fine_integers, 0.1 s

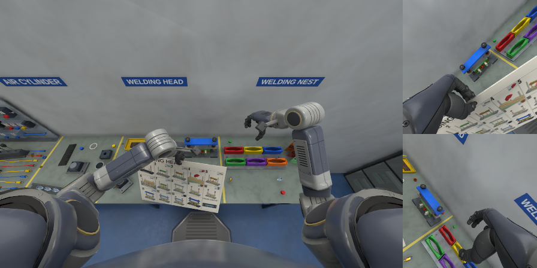R 462 -229 342, -1 0 -100, 94 33 -1, 60, tips 15 10 124, 24 84 126, 6 84 126, -9 40 66, -21 39 59. L 356 97 261, -27 4 -96, -95 14 28, 0, tips 15 -39 124, 24 -51 126, 6 -52 124, -10 -40 63, -21 -39 57. Base. Head 0 54. Camera 106 0 821, 58 0 -81, 0 -100 0
46173,-22856,34169,-18083,-25614,40,5967,1455,955,12442,2386,8433,12561,617,8412,12565,-947,4046,6635,-2140,3918,5920,35582,9657,26071,19217,-22302,-3178,0,1502,-3901,12364,2411,-5122,12591,631,-5211,12443,-998,-3982,6300,-2092,-3926,5653,0,0,0,5,9495

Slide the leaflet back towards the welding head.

46167,-22860,34173,-18084,-25614,39,5968,1460,955,12443,2396,8446,12581,614,8424,12564,-949,4054,6582,-2118,3911,5882,36085,9714,26033,19487,-22025,-3152,0,1689,-5844,11544,2019,-3821,12101,549,-4392,11957,-1003,-3989,6062,-2001,-3927,5505,-5,-18,1,5,9488
